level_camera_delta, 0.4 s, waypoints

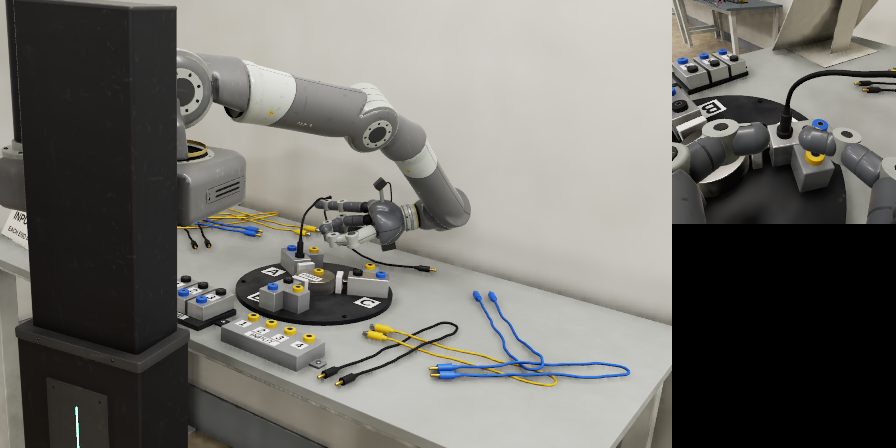R 5 534 1642, -97 22 -15, -15 -1 99, 23, tips 0 -24 158, 30 124 158, 0 22 160, -30 125 157. Base. Camera 636, 2 30 96, 100 -6 0

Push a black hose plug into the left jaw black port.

R526434499501504489499t500499500i500501499m500500500r500499501 B500500500
